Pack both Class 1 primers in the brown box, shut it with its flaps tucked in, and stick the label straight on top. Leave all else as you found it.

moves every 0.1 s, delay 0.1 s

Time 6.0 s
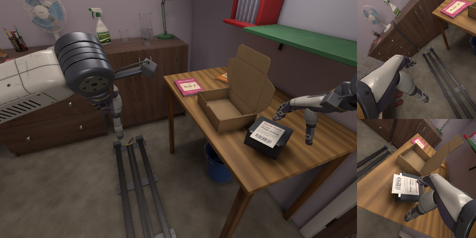C538 R586588349500600500464500593096t515488623i521606624m504606625r487607622l472604602e609495260 L457574341500600500536500407096t515512623i521394624m504394625r487393622l472396602e394543279 E479538

hold
R500499500 L500499500
R500496500e500496500 L500495500e500496500
R500491500e500491500 L500491500e500491500
R500486500e500485501 L500486500e500485500
R500482500e500481501 L500483500e500482500
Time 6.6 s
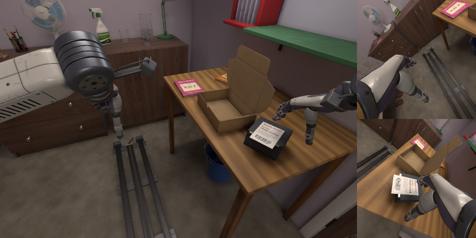C538 R586587349500600500464500593096t515488623i521606624m504606625r487607622l472604602e609494260 L457574341500600500536500407096t515512623i521394624m504394625r487393622l472396602e394542279 E479538

R500478500e500478500 L500478500e500478500
R500475500e500477498 L500475500e500477500
R500472500e499476497 L500472500e501475500
R500474500e499477498 L500473500e501476500
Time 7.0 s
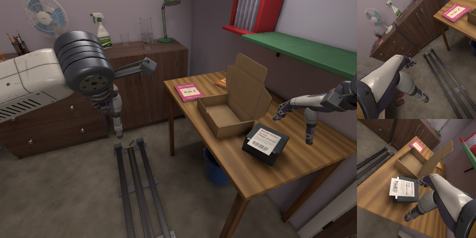C538 R586587350500600500464500593096t515488623i521606624m504606625r487607622l472604602e609493260 L457573341500600500536500407096t515512623i521394624m504394625r487393622l472396602e394541279 E479538

R500477500e500479499 L500477500e500478500
R500480500e501479500 L500480500e500479500
R500480500e500479501 L500481500e500479500
R500479500e500479500 L500479500e500479500
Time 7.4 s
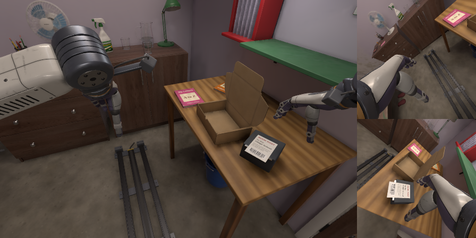C538 R586586350500600500464500593096t515488623i521606624m504606625r487607622l472604602e609493260 L457572341500600500536500407096t515512623i521394624m504394625r487393622l472396602e394541279 E479538

R500478500e500478500 L500478500e500478500
R500478500e500478500 L500478500e500478500
R500479500e500478500 L500479500e500478500
R500480500e500479500 L500480500e500479500
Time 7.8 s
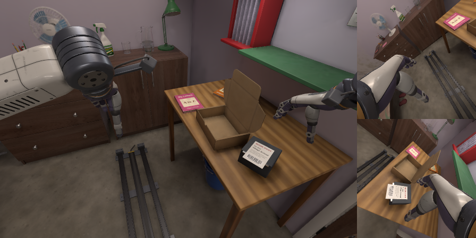C538 R586586350500600500464500593096t515488623i521606624m504606625r487607622l472604602e609493259 L457572341500600500536500407096t515512623i521394624m504394625r487393622l472396602e394541279 E479538

R500480500e500479500 L500480500e500480500
R500479500e500479500 L500478500e500479500
R500479500e500479500 L500479500e500479500
R500479500e500479500 L500480500e500479500
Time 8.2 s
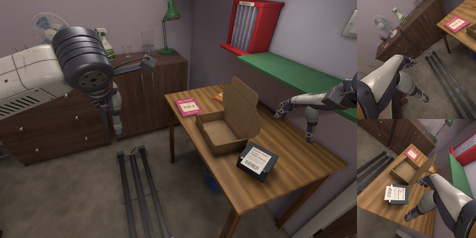C538 R586586350500600500464500593096t515488623i521606624m504606625r487607622l472604602e609493259 L457572341500600500536500407096t515512623i521394624m504394625r487393622l472396602e394541279 E479538

R500479500e500479500 L500479500e500479500
R500480500e500479500 L500479500e500479500
R500479500e500479500 L500479500e500479500
R500479500e500479500 L500479500e500479500
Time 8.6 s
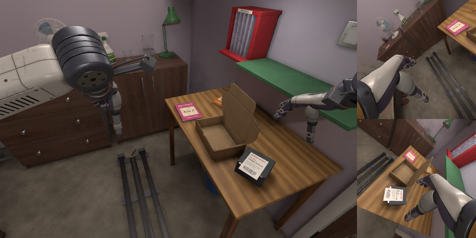C538 R586586350500600500464500593096t515488623i521606624m504606625r487607622l472604602e609493260 L457572341500600500536500407096t515512623i521394624m504394625r487393622l472396602e394541279 E479538

R500479500e500479500 L500479500e500479500
R500480500e501479500 L500480500e500480500
R500479500e501478500 L500479500e500479500
R500478500e500478500 L500478500e500478500
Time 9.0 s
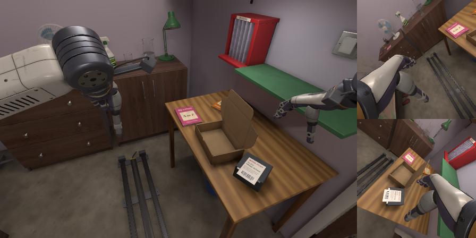C538 R586586350500600500464500593096t515488623i521606624m504606625r487607622l472604602e609493260 L457572341500600500536500407096t515512623i521394624m504394625r487393622l472396602e394541280 E479538

R500478500e500478500 L500478500e500478500
R500479500e500479500 L500479500e500479500
R500482500e501480501 L500482500e499480500
R500485500e501480503 L500485500e499482500
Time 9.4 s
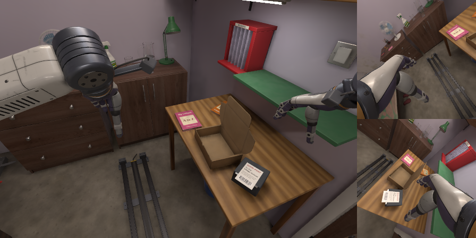C538 R586586350500600500464500593096t515488623i521606624m504606625r487607622l472604602e609494260 L457572341500600500536500407096t515512623i521394624m504394625r487393622l472396602e394541280 E479538

R500490500e501485503 L500490500e499487500
R500494500e500492501 L500494500
hold
hold
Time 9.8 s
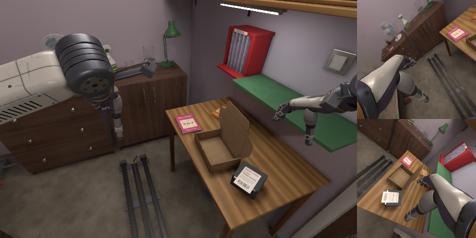C538 R586588349500600500464500593096t515488623i521606624m504606625r487607622l472604602e609495261 L457574341500600500536500407096t515512623i521394624m504394625r487393622l472396602e394543279 E479538

hold
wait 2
B501500499
B502500495
B505500490
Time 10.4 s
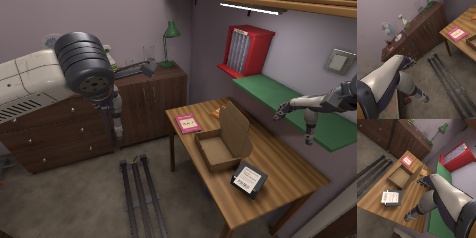C538 R586588350500600500464500593096t515488623i521606624m504606625r487607622l472604602e609495260 L457574341500600500536500407096t515512623i521394624m504394625r487393622l472396602e394543280 E479538

B508500485
B511500480
B515500474
B518501468
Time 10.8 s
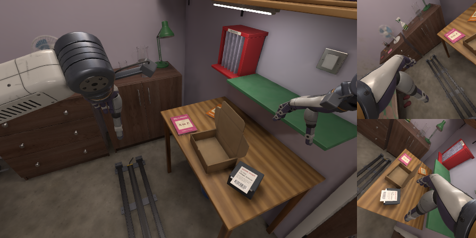C538 R586588350500600500464500593096t515488623i521606624m504606625r487607622l472604602e609495260 L457574341500600500536500407096t515512623i521394624m504394625r487393622l472396602e394543282 E479538

B521502464
B524502459
B528503455
B532505450
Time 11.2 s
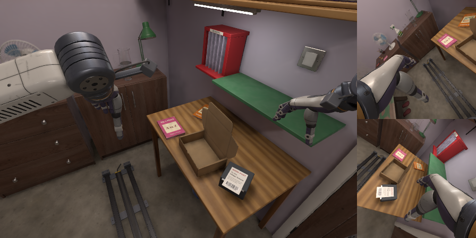C538 R586588350500600500464500593096t515488623i521606624m504606625r487607622l472604602e609495260 L457574341500600500536500407096t515512623i521394624m504394625r487393622l472396602e394543283 E479538

B537507446
B540509441
B544511437
B546514435
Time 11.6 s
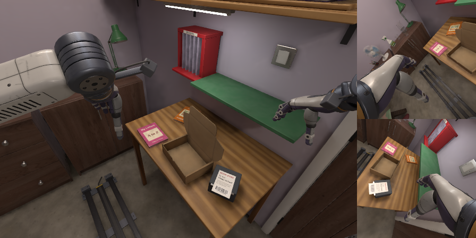C538 R586588349500600500464500593096t515488623i521606624m504606625r487607622l472604602e609495260 L457574341500600500536500407096t515512623i521394624m504394625r487393622l472396602e394543284 E479538

B551519431
B553523428
B556527425
B557531423
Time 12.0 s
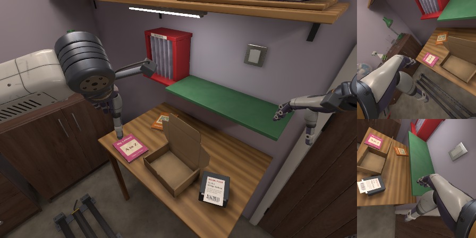C538 R586588350500600500464500593096t515488623i521606624m504606625r487607622l472604602e608495260 L457574341500600500536500407096t515512623i521394624m504394625r487393622l472396602e393543285 E479538

B558536421
B558541419
B557546418
B556551416
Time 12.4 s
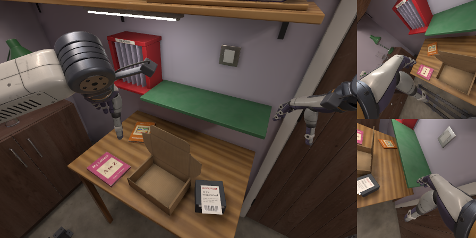C538 R586588349500600500464500593096t515488623i521606624m504606625r487607622l472604602e607495258 L457574341500600500536500407096t515512623i521394624m504394625r487393622l472396602e392543284 E479538

B554555415
B550558416
B546562416
B542564417
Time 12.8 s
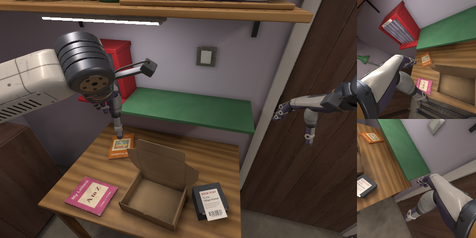C538 R586588349500600500464500593096t515488623i521606624m504606625r487607622l472604602e607495257 L457574341500600499536500407096t515512623i521394624m504394625r487393622l472396602e392543283 E479538

B538565417
B534567417
B528566419
L500500500 B523565420
